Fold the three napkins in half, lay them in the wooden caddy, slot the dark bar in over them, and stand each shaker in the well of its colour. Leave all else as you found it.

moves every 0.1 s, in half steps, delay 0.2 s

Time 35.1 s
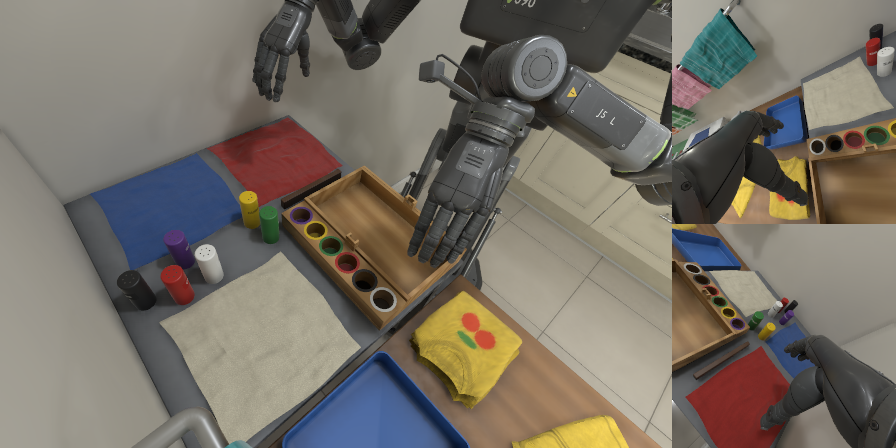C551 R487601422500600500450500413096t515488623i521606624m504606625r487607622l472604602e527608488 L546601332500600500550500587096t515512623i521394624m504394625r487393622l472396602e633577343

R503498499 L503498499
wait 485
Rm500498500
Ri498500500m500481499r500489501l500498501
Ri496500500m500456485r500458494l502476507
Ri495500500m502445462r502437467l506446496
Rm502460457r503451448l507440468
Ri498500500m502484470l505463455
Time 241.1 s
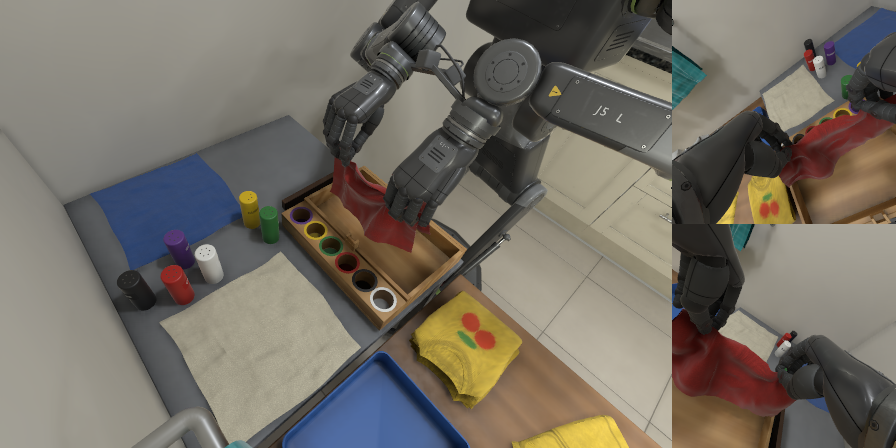C551 R517604371486597479426475437000t518553619i523560626m504554624r487553622l472554609e535601466 L538604344506599515575486565000t518451620i523439626m504444624r488446622l473445609e622553312

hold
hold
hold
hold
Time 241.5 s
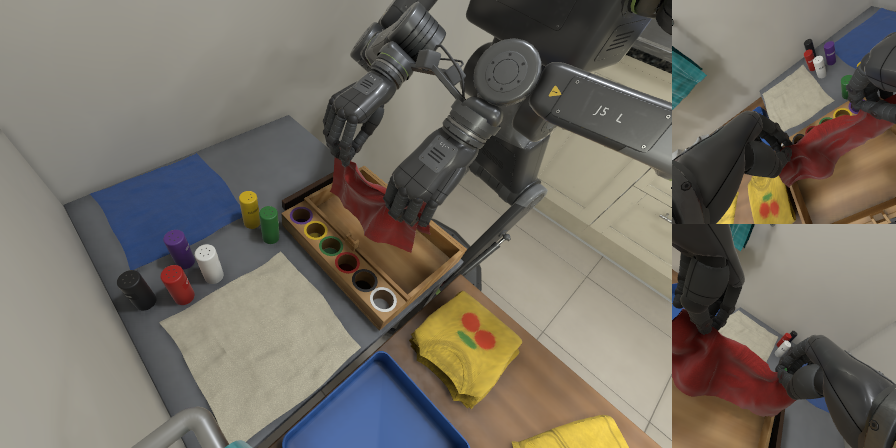C551 R517604371486597479426475437000t518553619i523560626m504554624r487553622l472554609e535601466 L538604344506599515575486565000t518451620i523439626m504444624r488446622l473445609e622553312

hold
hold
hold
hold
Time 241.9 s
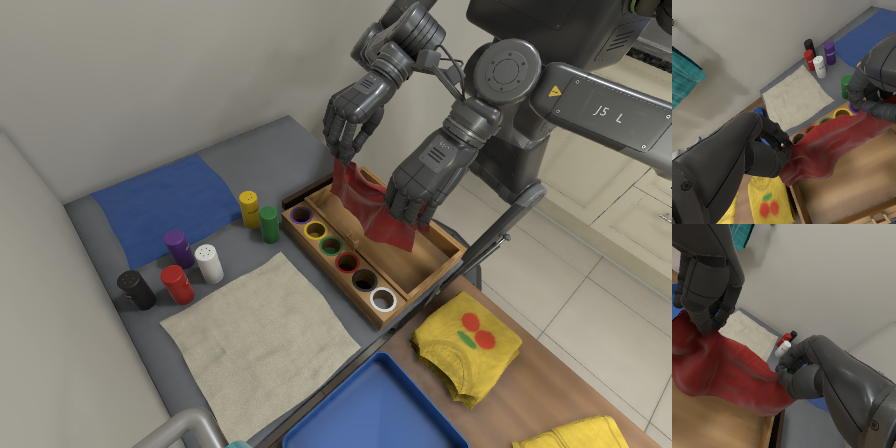C551 R517604371486597479426475437000t518553619i523560626m504554624r487553622l472554609e535601466 L538604344506599515575486565000t518451620i523439626m504444624r488446622l473445609e622553312

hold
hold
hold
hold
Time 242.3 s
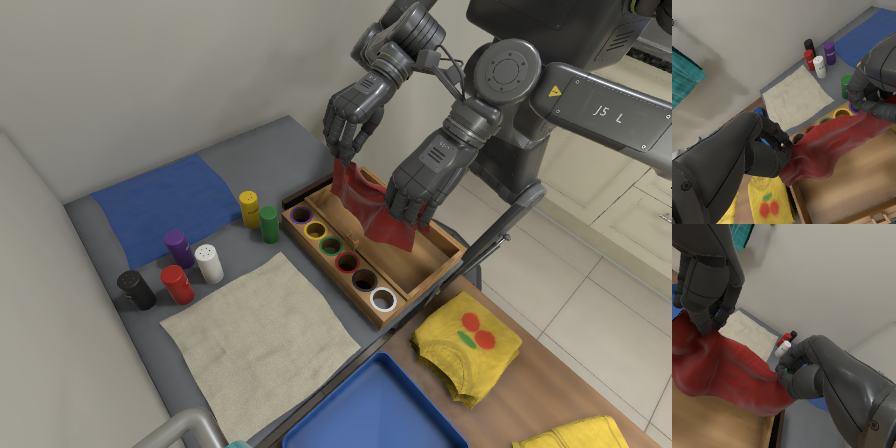C551 R517604371486597479426475437000t518553619i523560626m504554624r487553622l472554609e535601466 L538604344506599515575486565000t518451620i523439626m504444624r488446622l473445609e622553312

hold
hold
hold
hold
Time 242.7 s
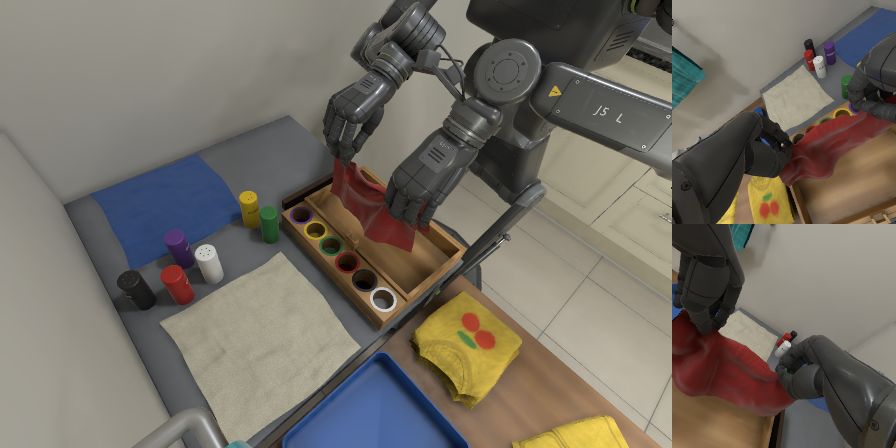C551 R517604371486597479426475437000t518553619i523560626m504554624r487553622l472554609e535601466 L538604344506599515575486565000t518451620i523439626m504444624r488446622l473445609e622553312

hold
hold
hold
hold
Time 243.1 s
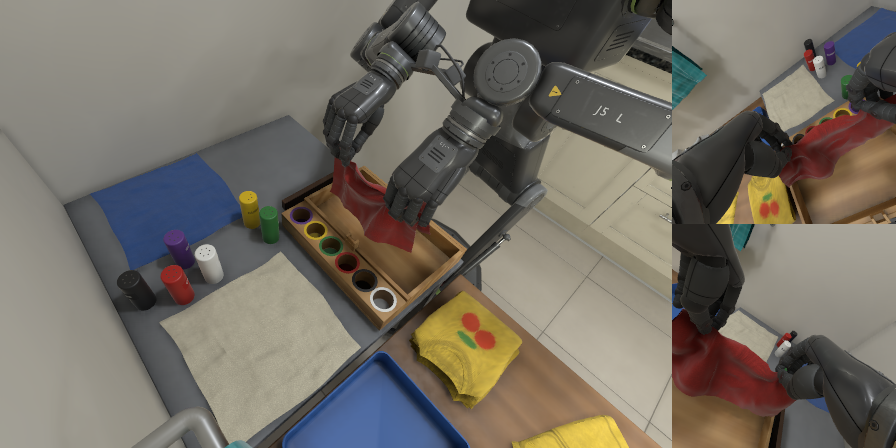C551 R517604371486597479426475437000t518553619i523560626m504554624r487553622l472554609e535601466 L538604344506599515575486565000t518451620i523439626m504444624r488446622l473445609e622553312

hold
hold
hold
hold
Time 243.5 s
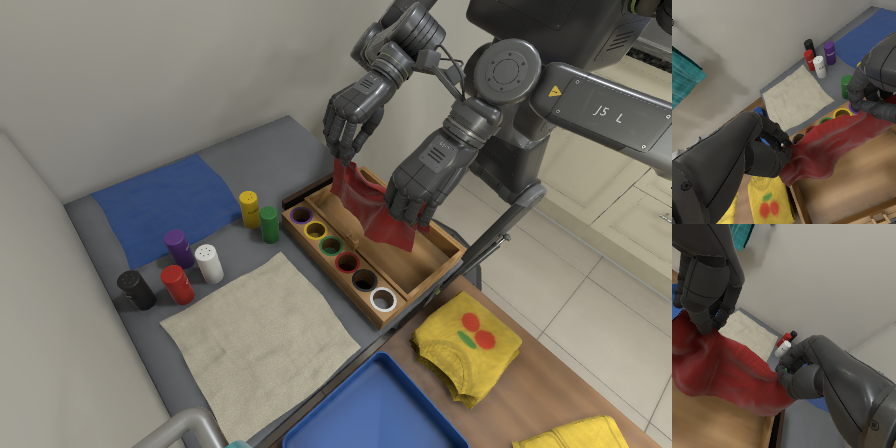C551 R517604371486597479426475437000t518553619i523560626m504554624r487553622l472554609e535601466 L538604344506599515575486565000t518451620i523439626m504444624r488446622l473445609e622553312

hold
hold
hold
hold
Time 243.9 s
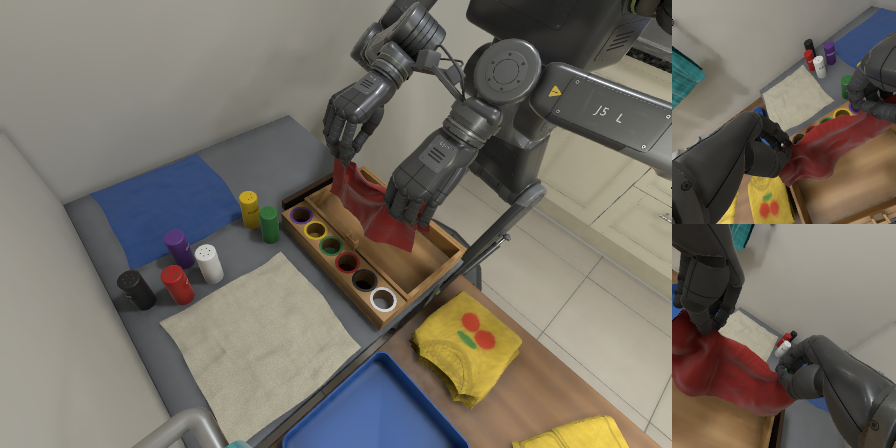C551 R517604371486597479426475437000t518553619i523560626m504554624r487553622l472554609e535601466 L538604344506599515575486565000t518451620i523439626m504444624r488446622l473445609e622553312

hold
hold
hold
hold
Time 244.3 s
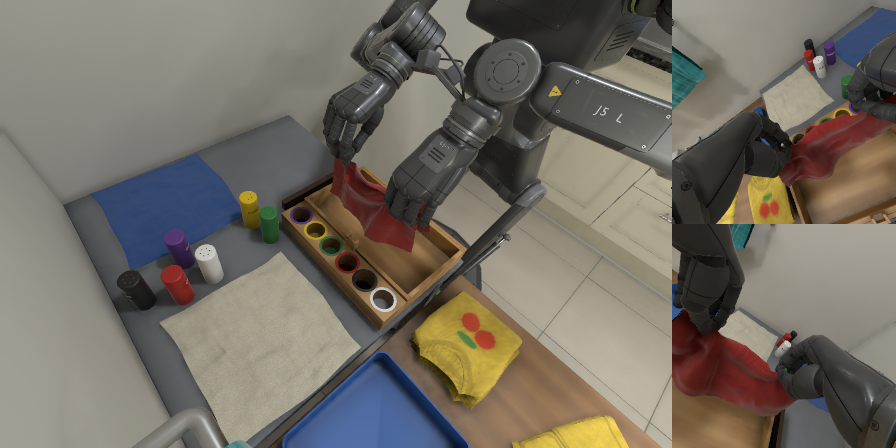C551 R517604371486597479426475437000t518553619i523560626m504554624r487553622l472554609e535601466 L538604344506599515575486565000t518451620i523439626m504444624r488446622l473445609e622553312

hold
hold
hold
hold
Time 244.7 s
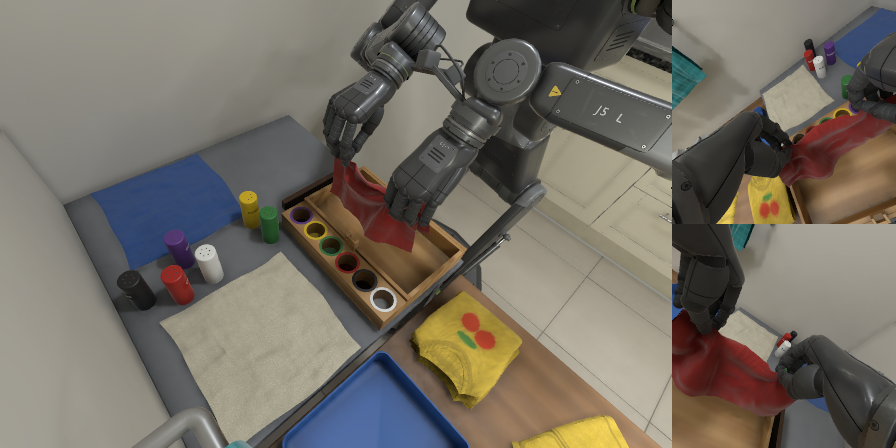C551 R517604371486597479426475437000t518553619i523560626m504554624r487553622l472554609e535601466 L538604344506599515575486565000t518451620i523439626m504444624r488446622l473445609e622553312

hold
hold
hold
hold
